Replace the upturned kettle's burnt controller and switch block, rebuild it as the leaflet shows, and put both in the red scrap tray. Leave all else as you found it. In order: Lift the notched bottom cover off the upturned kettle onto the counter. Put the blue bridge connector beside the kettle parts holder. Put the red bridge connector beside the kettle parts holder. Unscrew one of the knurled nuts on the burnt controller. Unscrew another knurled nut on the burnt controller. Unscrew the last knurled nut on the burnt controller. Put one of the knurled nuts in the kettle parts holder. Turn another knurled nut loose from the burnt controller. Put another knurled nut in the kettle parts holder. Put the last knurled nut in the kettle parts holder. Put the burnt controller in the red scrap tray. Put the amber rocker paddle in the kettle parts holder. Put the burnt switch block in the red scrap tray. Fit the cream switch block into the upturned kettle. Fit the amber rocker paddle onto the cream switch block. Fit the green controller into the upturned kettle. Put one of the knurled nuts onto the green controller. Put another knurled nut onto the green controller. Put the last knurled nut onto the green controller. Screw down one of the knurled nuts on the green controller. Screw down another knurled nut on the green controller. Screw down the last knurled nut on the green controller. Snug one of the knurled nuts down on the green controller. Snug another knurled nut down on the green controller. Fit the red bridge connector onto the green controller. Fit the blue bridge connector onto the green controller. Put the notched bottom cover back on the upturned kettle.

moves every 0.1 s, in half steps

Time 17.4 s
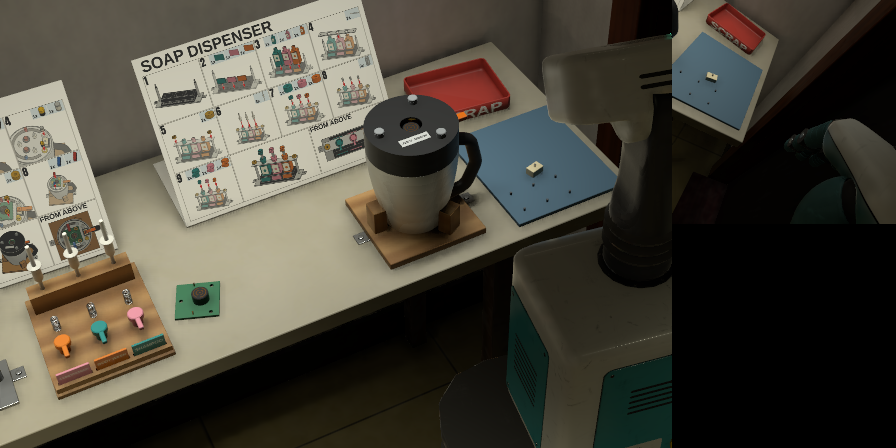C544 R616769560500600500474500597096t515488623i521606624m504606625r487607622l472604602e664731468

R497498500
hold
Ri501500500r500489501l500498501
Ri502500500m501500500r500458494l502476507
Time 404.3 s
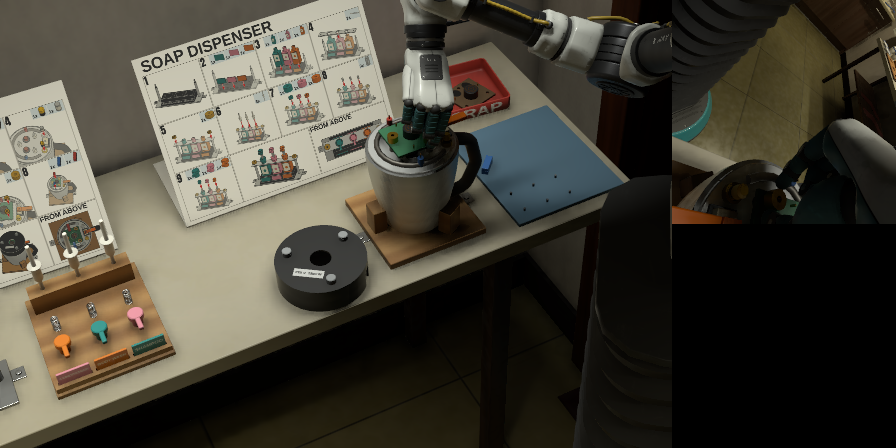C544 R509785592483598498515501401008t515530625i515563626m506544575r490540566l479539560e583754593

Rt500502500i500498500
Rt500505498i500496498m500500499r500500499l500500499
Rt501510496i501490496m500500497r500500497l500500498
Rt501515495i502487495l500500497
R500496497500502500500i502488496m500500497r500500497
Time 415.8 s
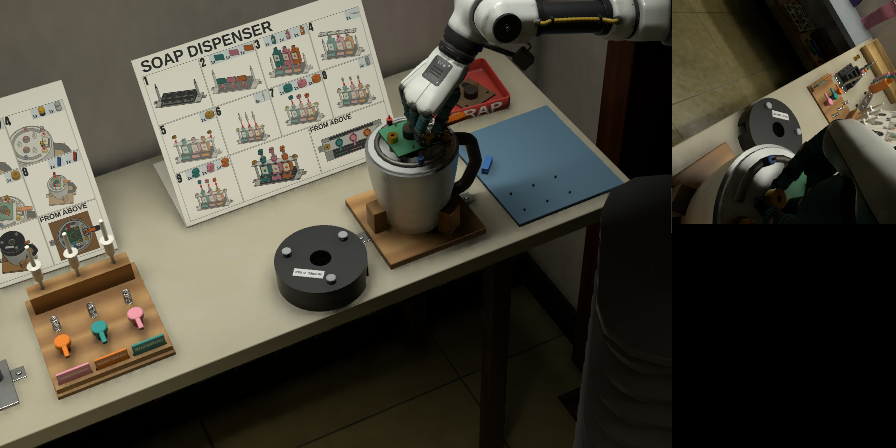C544 R509784592488598512434501425007t515532623i516563625m506545563r490542557l478541552e609743603

R499496499499406501500
R499498499500402500500t500497501i500498501m500499511r500498509l501498508
R499500499499396499500
R499502499499404499500i500497500
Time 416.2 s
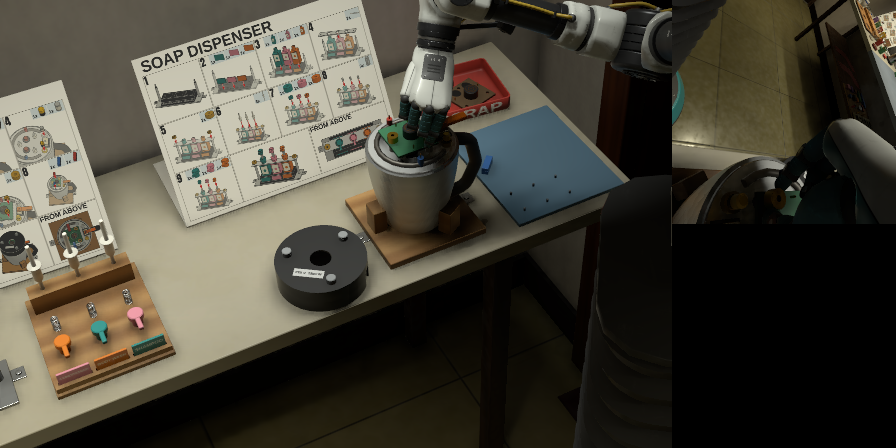C544 R509785592482598501497501400008t515530624i515562626m507543573r490540565l479539559e592751597

R500500497499444499500t501504499
R500498497501496499500t501511498i501490497m500500498r500501498l500501498
R503498497501554499500t501516496i502487495m500500497r500500497l501500497
R504498496500590500500i502487495m500500497l501501497
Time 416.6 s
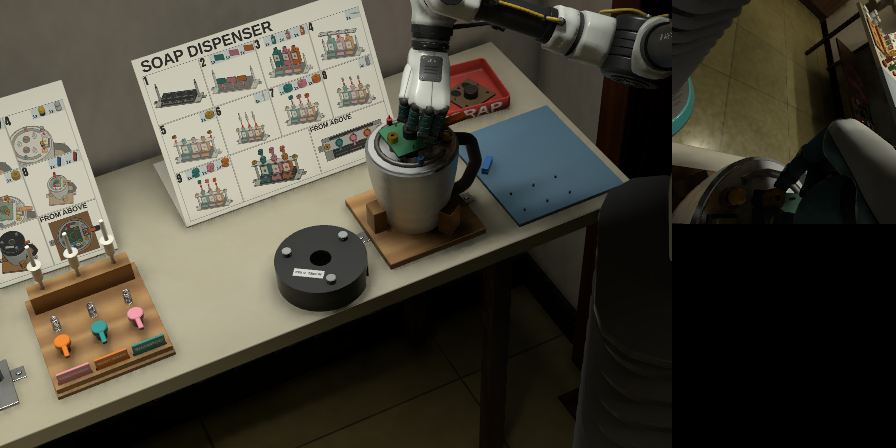C544 R509785592483598503489501401003t513533624i516559625m507544571r490540563l479539557e589753595

R504498496500602500500t502513496m500500497r500500497l501501497
R503496494500598500500t505512497i502487496m500500497r500500497
R500496494500596500500t507512497i502488496m500500497l500500498
R499498493499592501500m500500497r500500497l500500498
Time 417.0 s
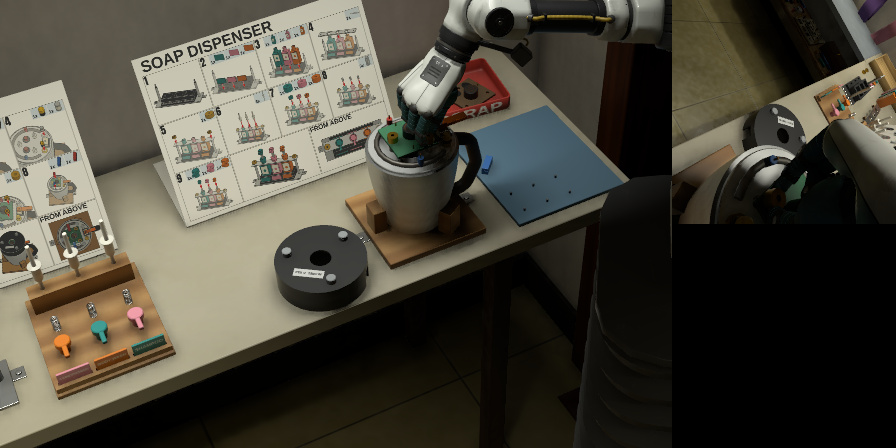C544 R509785592489599513429501430003t512534624i516560625m507544568r490540560l479540555e607744602

R499498493500592503500
R500498492501590501500t507513496m500500497r500501497l500501498
R499498493500590500500
R499498493500590500500m500500497l500501498
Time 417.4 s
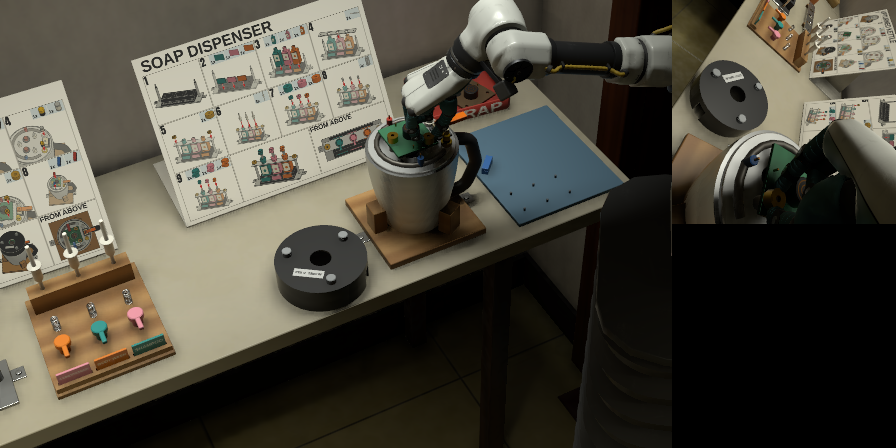C544 R509785593498599517401500484003t512533624i516559625m507544565r491541557l479541552e611757592

R499496493500570500500t504507498i501494498m500500499l500500499
R500496492501534499500t499500500i500500501m500500502r500499501l500499501
R501494493501488499500t500498500i500502500m500500502
R501494496501446499500t501497500i500503500
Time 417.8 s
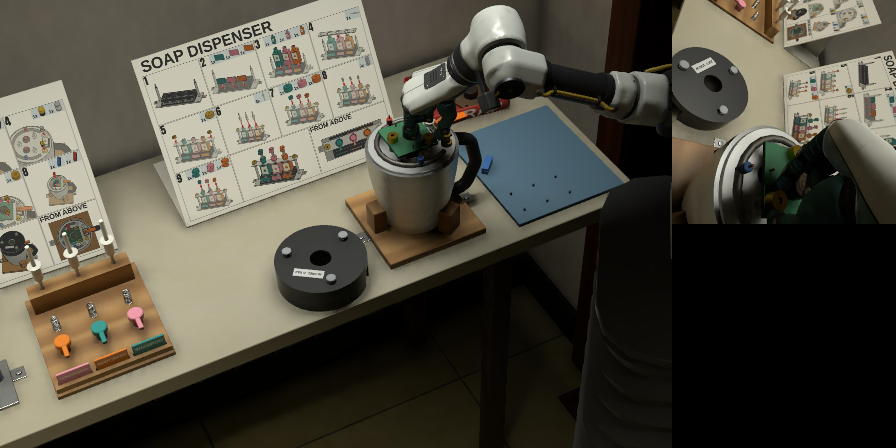C544 R509785592500598517400501497007t511531624i516561625m507544566r491540558l478540553e606767580

R503494500500422500500t501498500
R503494500499414501500
R501496499499412501500t501498500m500500502r500500502l500500502
R499498499500412500500t502499500i500501500r500500503l501499504
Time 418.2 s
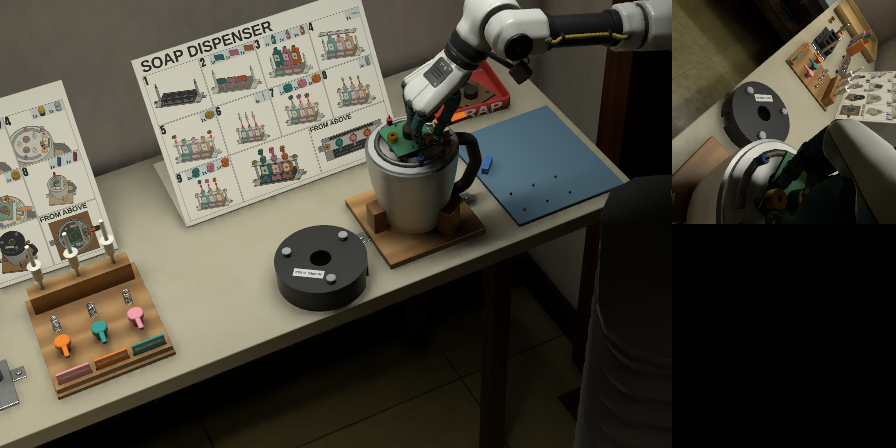C544 R509785592491598515419501441010t512529624i516564625m507544567r491540559l478540554e612745601

R497496500500412500500t502499500r500500503
R499496499497408500500m500500502r500500503l500500502
R500496500497404500500t502505500i500496500m499500507r499500505l500500503
R500500500497398500500l500500503
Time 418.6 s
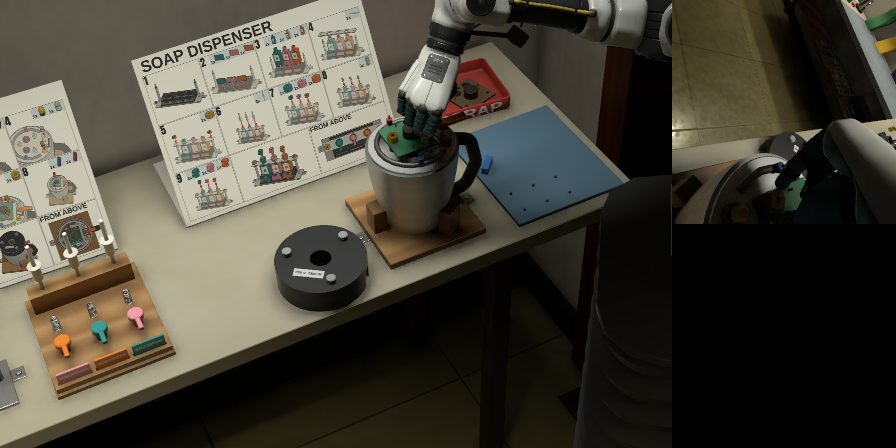C544 R509784592483598506470501405007t514531624i516563625m506543572r490540564l479539558e600747601

R500502500500394500500i500496500
R499502499499422499500m500500501
R499500496500468497500t500507498i501492498m500500498r500501498l500500499
R501498496501526499500t501512496i502488496m500500497r500500497l501500497
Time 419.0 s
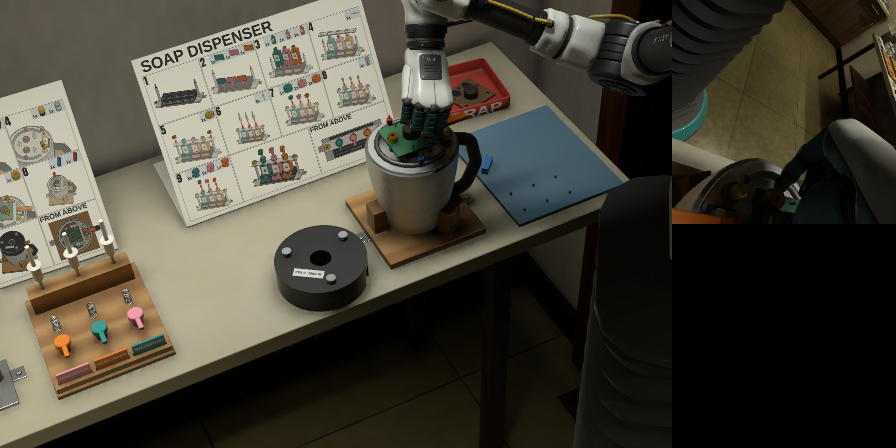C544 R509785592482598498511500401005t516532624i516560625m506544573r490540565l479539559e584754593

R503500494501576499500t500513495i502487495m500500497
R504498496500600500500t501515495i502487495m500500497r500500497l501501497
R503498494500602500500m500500497r500500497
R500498494500598500500t505514496i502488496m500500497l500500498
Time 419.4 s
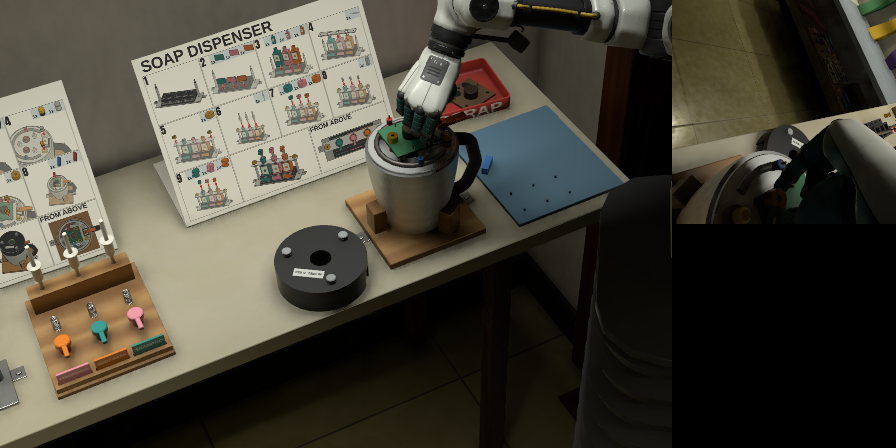C544 R509785592486599510448501415004t511533623i516560625m506544570r490540561l479540556e602747601

R499496493500594500500m500500497r500500497l500500498
R499498493499592501500
R499498493500592503500t507514496m500500497r500501497l500501498
R499498493501592501500
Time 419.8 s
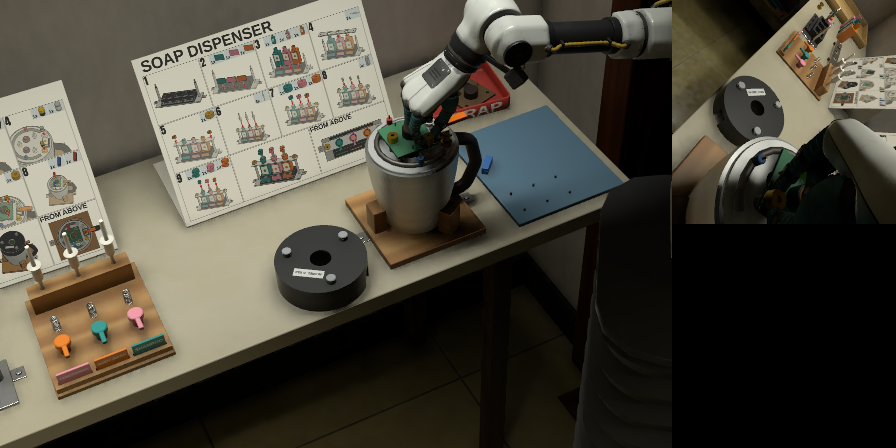C544 R509785592494599516407500462004t512533624i516560625m506544566r490540558l478541553e612748599

R497498494500590500500m500500497r500501498l500501498
R497498494500584500500t505511497i501491497
R499496493501552499500t501504499i500497499m500500501r500500501l500499500
R500496494501512499500t499499500i500501500l500499501
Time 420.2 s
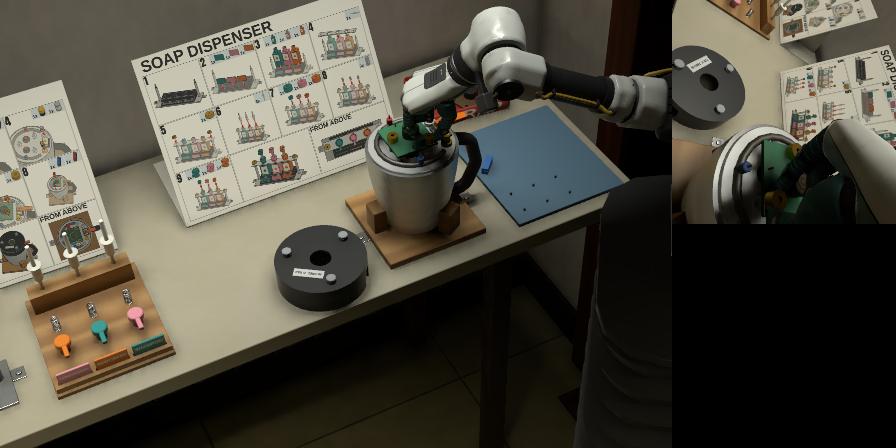C544 R509785592501599517400500506005t512532624i516560625m506544565r490541558l478541552e605768579

R501494496501466499500t500497500i500503500
R503494497500434500500
R504492499500418500500
R503494500500414500500m500500501l500500501
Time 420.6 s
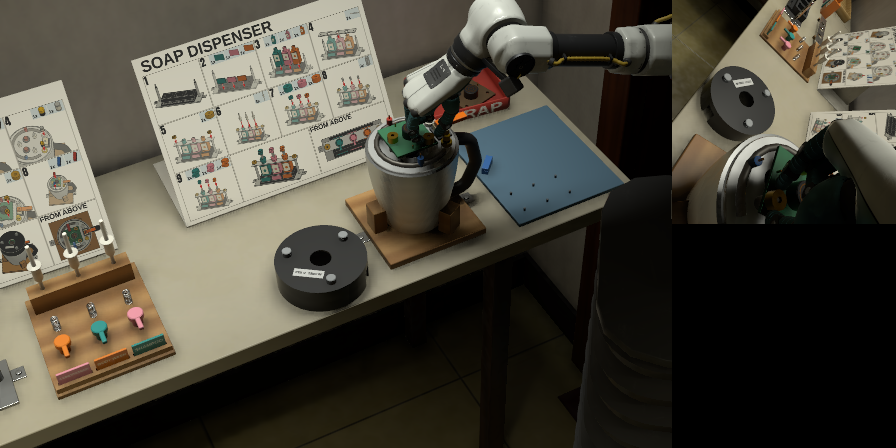C544 R509784592494598517408501461009t512530624i516563625m506544566r490541558l478540553e611753595

R500496500499412501500t502499500i500501500m500499503r500499504l501499503
R497498500499412501500i500501500m500499503l501499504
R497496500499410501500m500499503r500500502l501499502
R499496499497406500500m500500502r500500502l500500502
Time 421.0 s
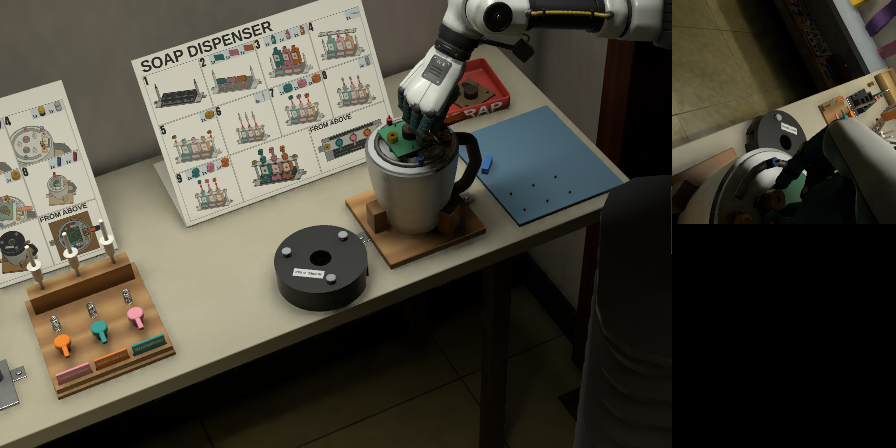C544 R509784592485598510447501415010t514529624i516564625m506543570r490540562l479539556e607744602

R500498500499402499500t502504500i500497500m500501505r500500504l500500503
R500502500500396500500r500500504
R500502500500404500500i500497500
R500500497499444499500t500499500i499500500
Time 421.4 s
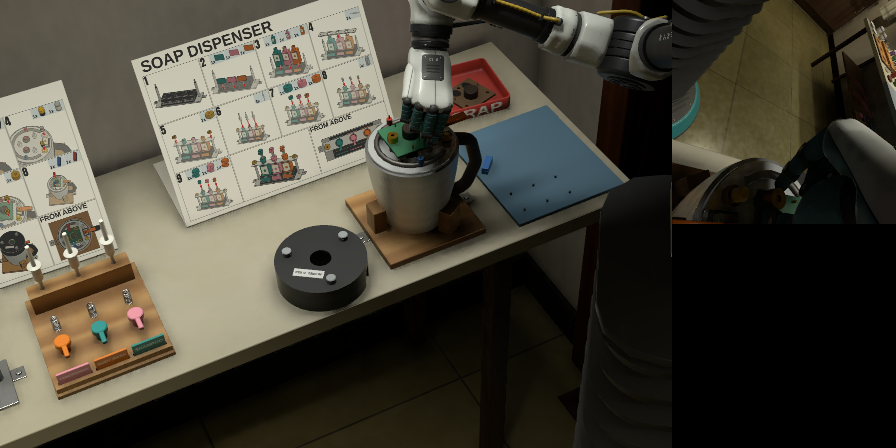C544 R509785592481598498511500401007t516531624i516562625m506544574r490540566l478539559e587753595

R500498497500496497500t500504499i500495499m500500499r500500499
R501498496501554499500t500510497i501490497m500500497r500500497l501500497
R503498494501590499500t501513496i502488496
R504498496500602500500m500500497r500500497
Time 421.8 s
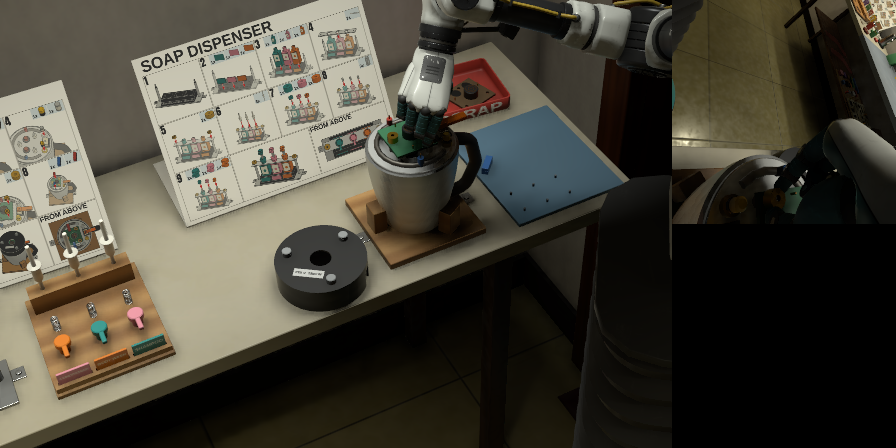C544 R509785592484598506472501404004t513533623i516559625m507544571r490540563l479539557e594750598

R503498494500598500500t504513496i502489496m500500497r500500497l501500498
R501498493500596500500t505512497m500500497l501500498
R499498493499594501500m500500497r500500497l500500498
R499498493499592501500t506512497m500500497r500500497l500500498
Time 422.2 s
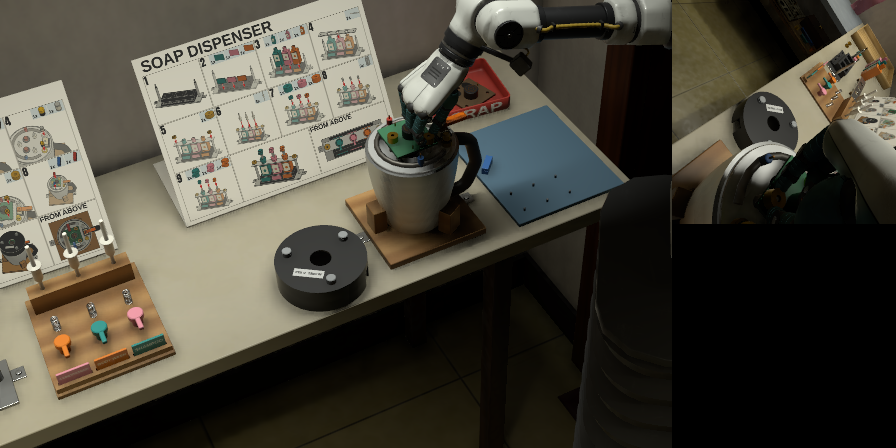C544 R509785592491599514419501442004t512533624i516559624m507544568r490540560l479539554e610744602

R499498493500590500500
R499498493501590501500m500500497r500501498l500501498
R499498493501590501500t507513496i501490497m500500497
R499496493500570500500t504507498i501495498m500500499
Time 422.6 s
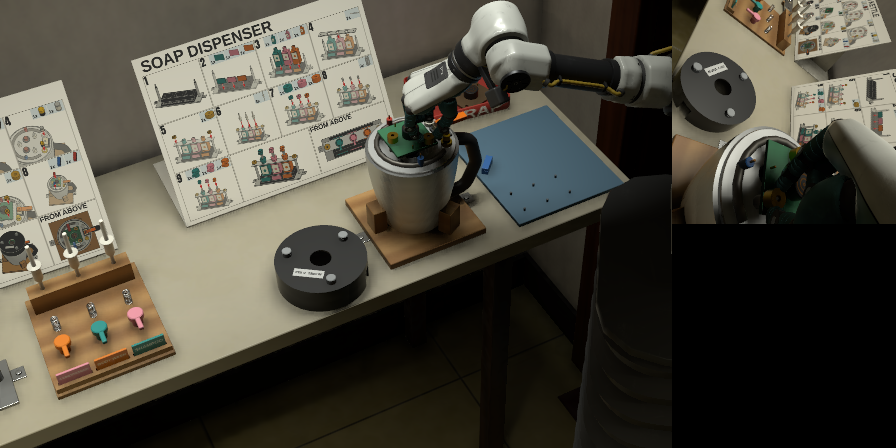C544 R509785592500599517400500499004t513533624i516560625m507544564r491540558l479540552e609762586

R500496492501534499500t499500500i501500500m500500502r500499501l500499501
R499494493501488499500t500498500i500502500m500500502l500499501
R501494496501448499500t500498500
R503494500500422500500
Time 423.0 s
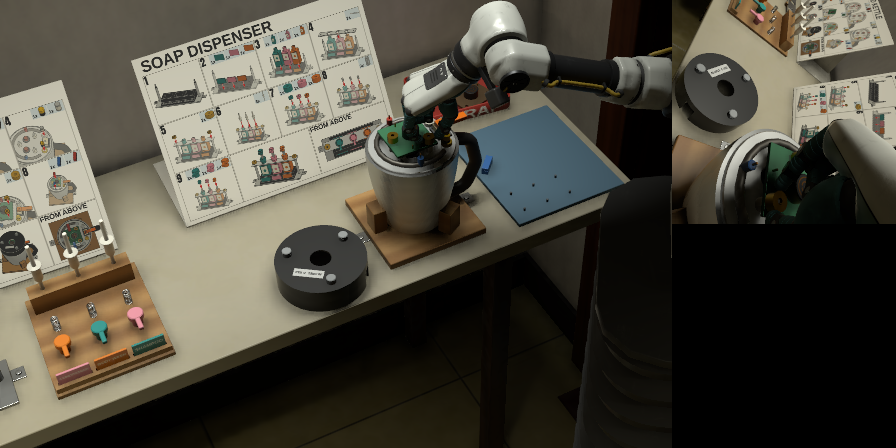C544 R509785592498598518401501483008t512530624i516562625m507544566r491539559l478539553e608763586

R503494500500414500500i500499500
R501494499499412501500t501499500i499500500m500500502r500500501l501500501
R500496500499414501500i500501500r500500502l501500502
R499496501500412500500
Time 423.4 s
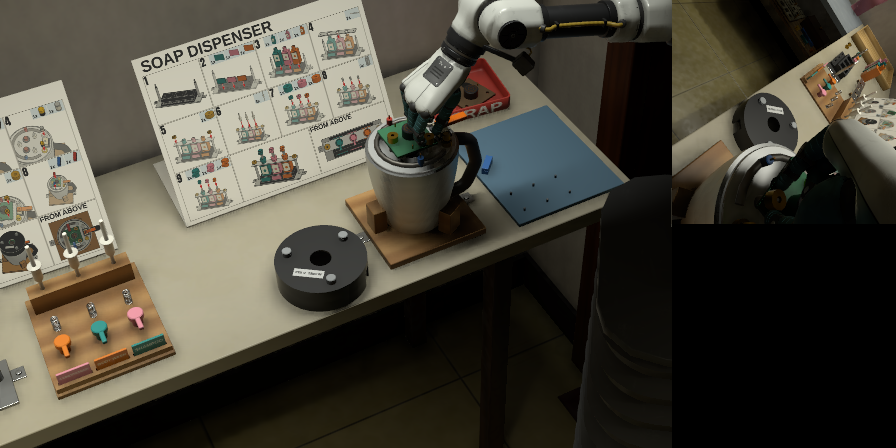C544 R509784592488598514429501430009t513530624i515563625m507544568r491539560l479539555e610743603

R499496501499408499500l500500501
R499498499497404500500t502504501i500497501m499499506r499501506l500500505
R500500500497398500500
R500502500500394500500t502504500i500496500
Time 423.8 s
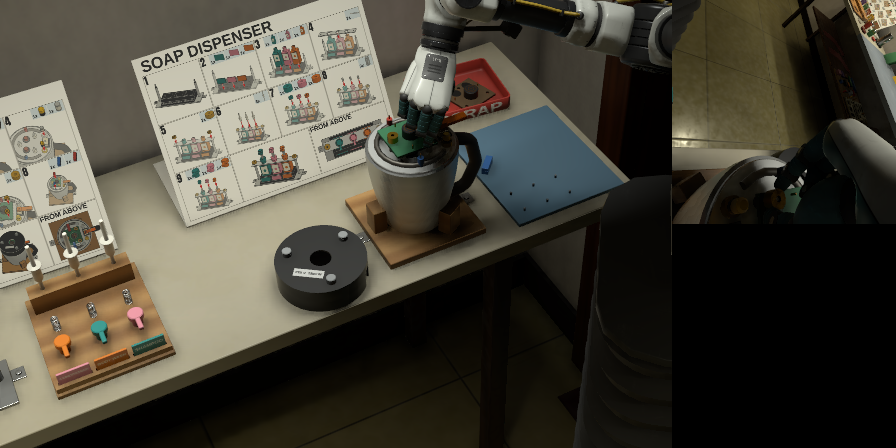C544 R509785592482598502489500401006t514532625i516562626m506543573r490540566l479539559e595750598

R499500499500422500500t501504499i500496499r500500501
R499500496500470497500t501509497i501491497m500501498r500500498l500500498
R501500496500528497500t500515495i502487495m500500497r500500497
R503500494501576499500t500515495i502487495m500500497r500500497l501500497
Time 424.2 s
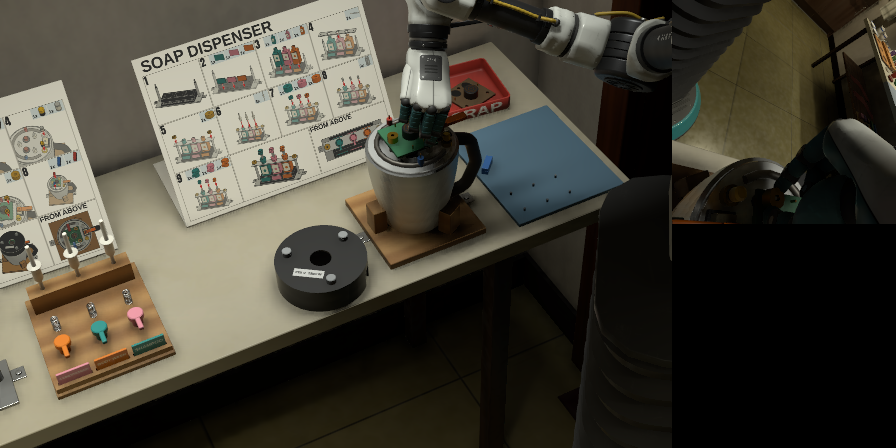C544 R509785592482598501498500400004t514533624i516559625m506543571r490540564l479539558e586753594

R504500496501600499500t501516495m500500497r500500497l501501497
R503498494500602500500t503515496m500500497r500500497
R499498496500598500500t505515496m500500497r500500497l500500498
R497498494499594501500m500500497r500500497l500500498
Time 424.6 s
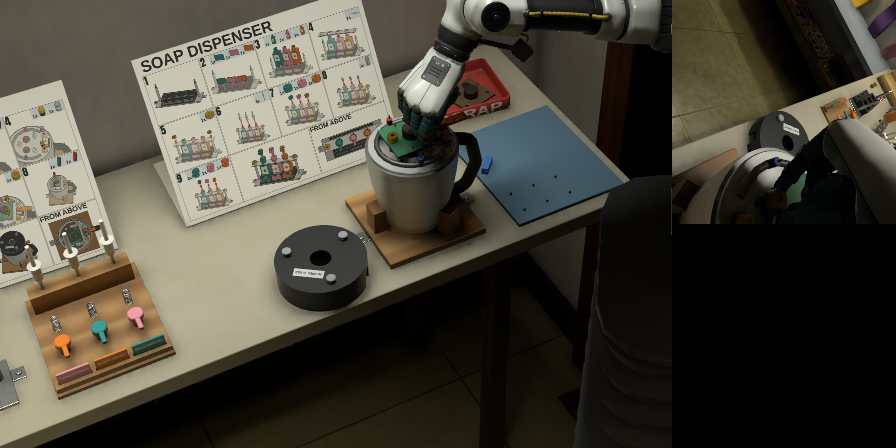C544 R509785592488599512435501424003t511533624i516560625m506544568r490540561l479540555e606745602

R496498493499592501500
R496498493500592503500m500500497r500501497l500501498
R497498494501592501500
R497498494501592501500t507515495m500500497l500501498
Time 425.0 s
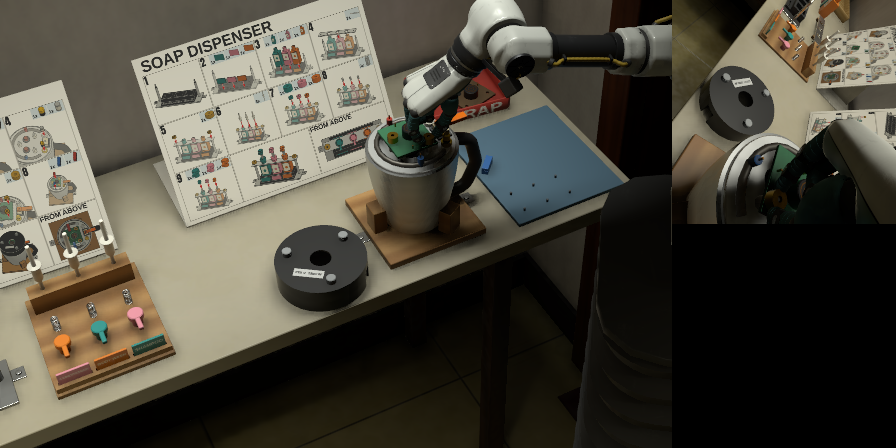C544 R509785592496599517403500477003t512533624i516560625m506544565r490541558l478541553e612753595

R496498496500584500500t505511497i501491498
R497496494501552499500t501504499i500497499m500500501l500500501
R499496496501518499500t500499500i500501500r500500501
Rt500497500i500503500
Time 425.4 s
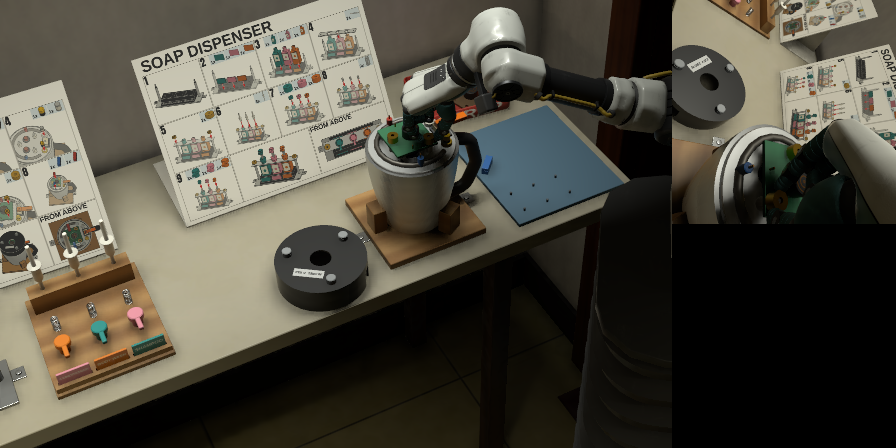C544 R509785592502599517400501506006t511532624i516561625m506544565r490541558l478541553e605769578

Rt500497500i500503500
hold
hold
Rt501498500m500500502r500500502l500500501
R499496499500482500500t503498500i500501500m500500505l501499504
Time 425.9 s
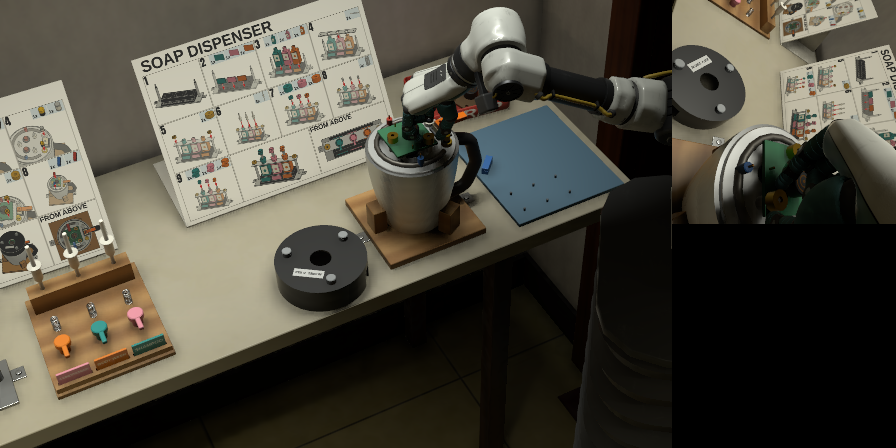C544 R509785592502599517400501506009t511529624i516563625m506544566r490541558l478541553e605769578

R501496499500448500500t503499500
R503494500500422500500i499501500m500500505r500500502l500500503
R504494499500414500500t501500500m500499503r500500502l500500502
R501494499499412501500m500500502l500500502
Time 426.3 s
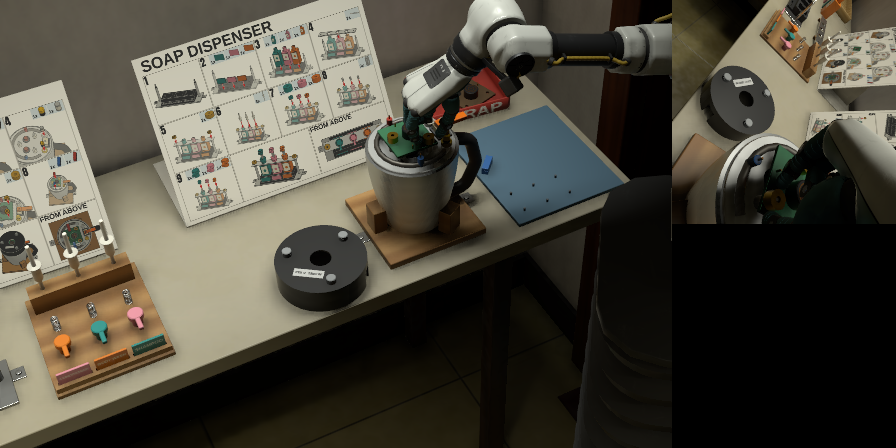C544 R509784592494598517408501461011t514528624i515565625m506543572r490541562l478540557e612750597

R500498497497414500500t501500500m500500502r500500502
R497496500497412500500r500500502
R497496500499408501500r500500502l500499501
R500496500499404501500t500505500i500496500r500500503
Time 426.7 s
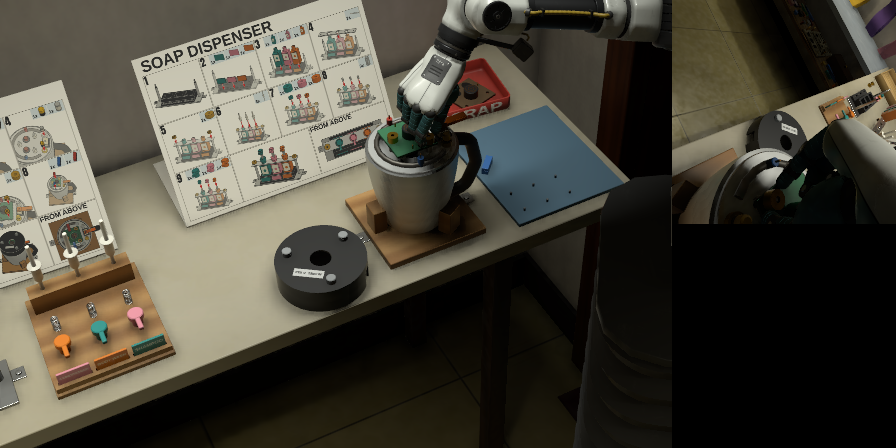C544 R509785592486598510447501415011t515528624i515565625m506543573r490541564l478540559e605745602

R500500500500398500500
R500502500499396499500t500505500
R500502497499422499500t500501500
R500498497500468497500t501506498i501494498m500500499r500500498l501500499
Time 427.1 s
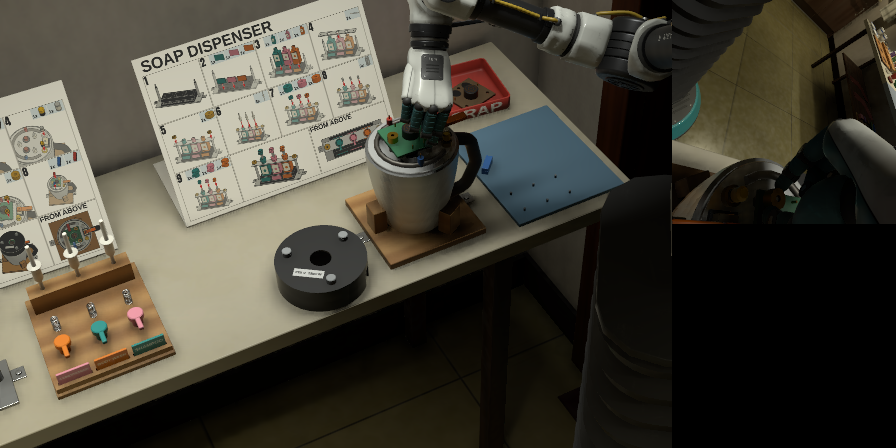C544 R509785592482598498510500401006t516532625i515562625m506543574r490541566l478539560e585754594

R501500496501528499500t501511496i502489496m500500497r500500497l501501497
R501500496501576499500t500513496i502488496
R503498494500600500500t500511496i501491497m500500497r500500497l501500497
R503498494500602500500t502512496i501490497m500500497r500500497l501500498
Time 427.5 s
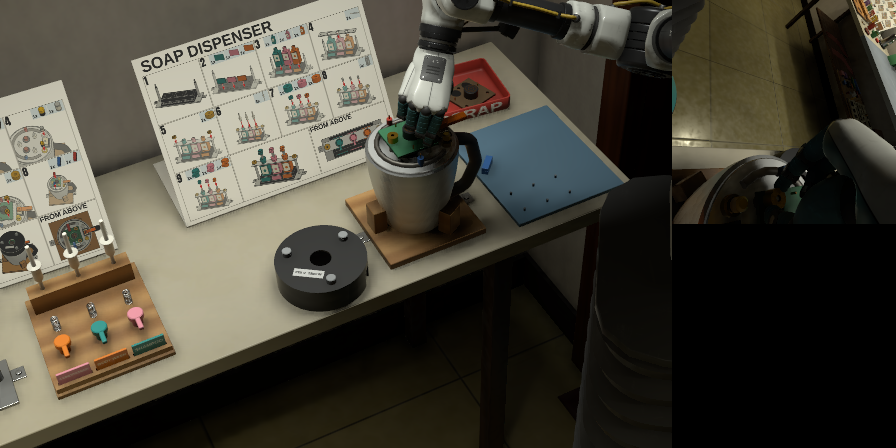C544 R509785592484599506472501404003t514533624i516560624m507543571r490541563l479540557e597749599

R500498494500598500500m500500497l500500498
R496498493499594501500t504511497m500500497r500500497l500500498
R496498493499592501500m500500497l500500498
R496498493500592503500
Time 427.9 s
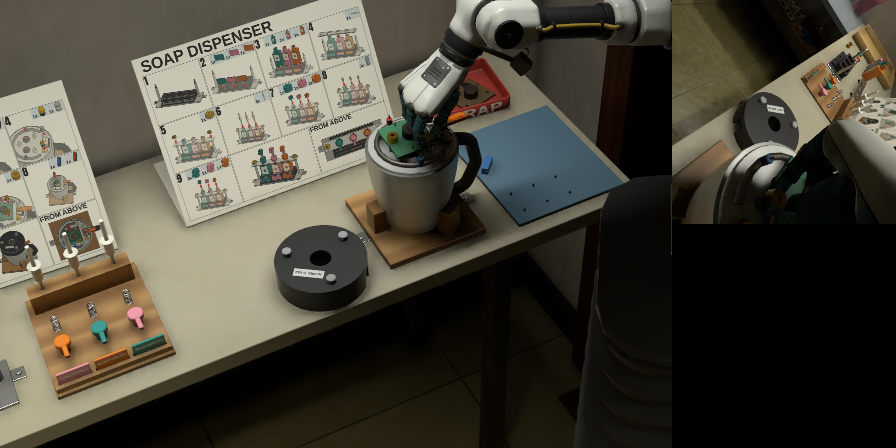C544 R509785592491599514419501442004t514533624i516560624m507543567r490540560l479540554e611745601

R497498494501590501500t504512496m500500497r500501497l500501498
R497498494501590501500
R497498494500584500500t503510498i501493498r500500499
R497496494500554500500t501503499i501497499m500500501r500499501l500499501
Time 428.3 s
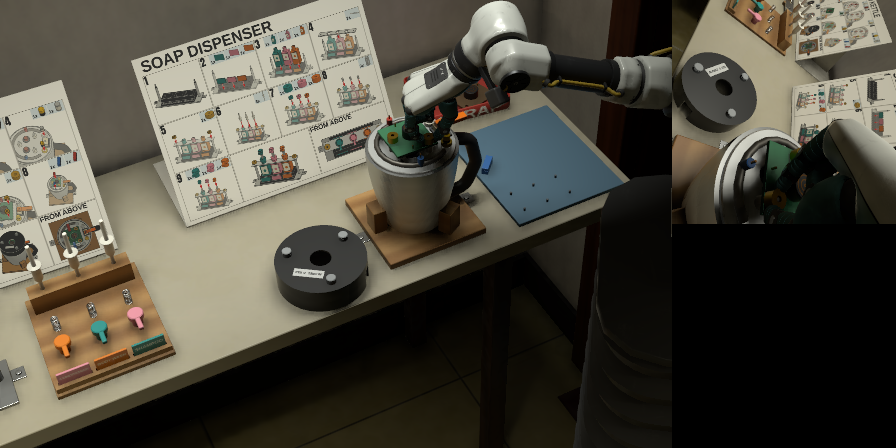C544 R509785592500599517400500498004t514533624i516560625m507543564r491541557l479541552e607765583

R500496494501512499500t500499500i500501500
R500494497501466499500t501497500i500502500r500500501
R503494497500434500500m500500501r500500501
R503494500500416500500
